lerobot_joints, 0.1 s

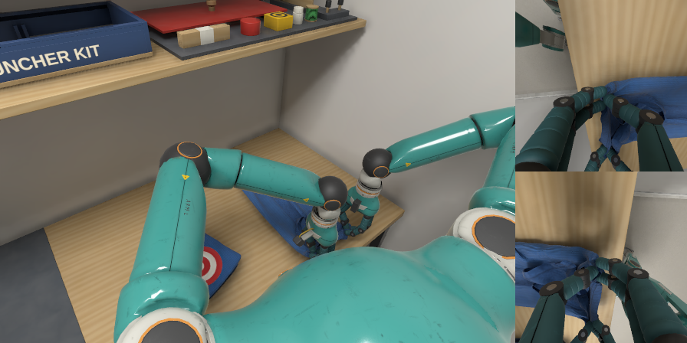R joints 113 87 -116 131 -91 56 38, 355 -270 52, -1 7 -100, -91 -42 -2, 0, tips 0 -12 144, 12 0 146, -12 -1 145. L joints 113 14 -89 101 -94 72 123, 315 -138 54, 5 -6 -100, 98 19 4, 0, tips 0 12 143, 12 0 145, -12 0 145. Torso joints 444. Base. Camera -79 192 738, 71 -28 -65, -34 -94 3
{"right_j1.pos": 113.3, "right_j2.pos": 87.5, "right_j3.pos": -115.6, "right_j4.pos": 131.5, "right_j5.pos": -91.5, "right_j6.pos": 55.5, "right_j7.pos": 38.2, "right_grip.pos": 0, "right_thumb_x.pos": 0.0, "right_thumb_y.pos": -12.1, "right_thumb_z.pos": 143.8, "right_index_x.pos": 11.5, "right_index_y.pos": 0.4, "right_index_z.pos": 145.7, "right_middle_x.pos": -11.5, "right_middle_y.pos": -1.0, "right_middle_z.pos": 145.5, "left_j1.pos": 113.0, "left_j2.pos": 14.3, "left_j3.pos": -89.3, "left_j4.pos": 101.4, "left_j5.pos": -93.6, "left_j6.pos": 71.6, "left_j7.pos": 122.6, "left_grip.pos": 0, "left_thumb_x.pos": 0.0, "left_thumb_y.pos": 11.8, "left_thumb_z.pos": 143.3, "left_index_x.pos": 11.5, "left_index_y.pos": 0.2, "left_index_z.pos": 145.1, "left_middle_x.pos": -11.5, "left_middle_y.pos": -0.3, "left_middle_z.pos": 144.7, "t1.pos": 444.4, "forward.pos": 0.0, "left.pos": 0.0, "turn_left.pos": 0.0}

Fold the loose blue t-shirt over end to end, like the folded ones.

{"right_j1.pos": 116.2, "right_j2.pos": 90.7, "right_j3.pos": -113.7, "right_j4.pos": 133.6, "right_j5.pos": -88.5, "right_j6.pos": 59.2, "right_j7.pos": 38.1, "right_grip.pos": 0, "right_thumb_x.pos": 0.0, "right_thumb_y.pos": 15.2, "right_thumb_z.pos": 127.9, "right_index_x.pos": 11.5, "right_index_y.pos": -21.5, "right_index_z.pos": 131.8, "right_middle_x.pos": -11.5, "right_middle_y.pos": -22.6, "right_middle_z.pos": 131.8, "left_j1.pos": 115.4, "left_j2.pos": 15.5, "left_j3.pos": -86.8, "left_j4.pos": 103.2, "left_j5.pos": -91.3, "left_j6.pos": 73.7, "left_j7.pos": 124.3, "left_grip.pos": 0, "left_thumb_x.pos": 0.0, "left_thumb_y.pos": -14.4, "left_thumb_z.pos": 127.7, "left_index_x.pos": 11.5, "left_index_y.pos": 20.9, "left_index_z.pos": 132.4, "left_middle_x.pos": -11.5, "left_middle_y.pos": 20.5, "left_middle_z.pos": 132.0, "t1.pos": 444.4, "forward.pos": 0.0, "left.pos": 0.0, "turn_left.pos": 0.0}
